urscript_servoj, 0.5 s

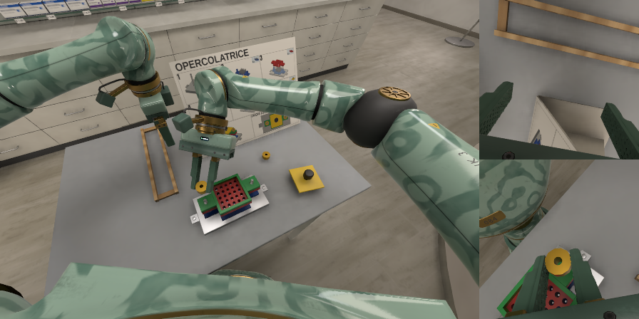R joints 90 -3 -91 74 -87 109 -127, 316 105 144, -70 12 -71, 19 98 -3, 25. L joints 89 49 -78 104 127 -120 35, 480 244 149, 0 0 -100, 87 50 0, 100. Torso joints 331. Base. Camera 141 6 497, 58 5 -81, 8 -100 0
servoj([1.5649, -0.0592, -1.5922, 1.2989, -1.5260, 1.9057, -2.2125]) # right
rq_move(197) # right
servoj([1.5546, 0.8568, -1.3608, 1.8208, 2.2191, -2.0965, 0.6189]) # left
rq_move(23) # left
set_torso([0.331])
set_base([0.000, 0.000, 0.0000])

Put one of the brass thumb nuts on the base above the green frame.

servoj([1.5337, -0.0580, -1.5925, 1.3009, -1.5293, 1.8740, -2.2199]) # right
rq_move(220) # right
set_base([0.000, 0.000, -0.0001])
